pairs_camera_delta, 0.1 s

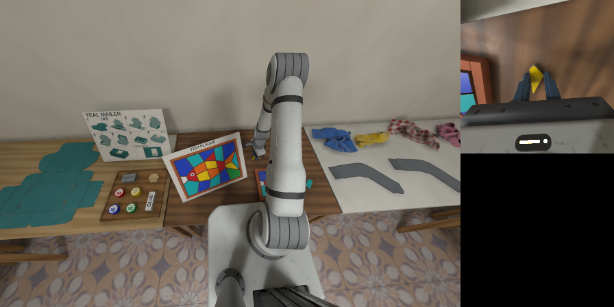R 155 21 953, 0 56 83, -31 -79 53, 23. Base. Camera 820, 0 -56 -83

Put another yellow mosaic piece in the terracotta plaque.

position x=+2 y=-12 z=-21 rotation rx=+0.0 ry=+0.3 rz=+0.4 grip=-3 | base forward=+0 left=+0 turn_left=+0.0
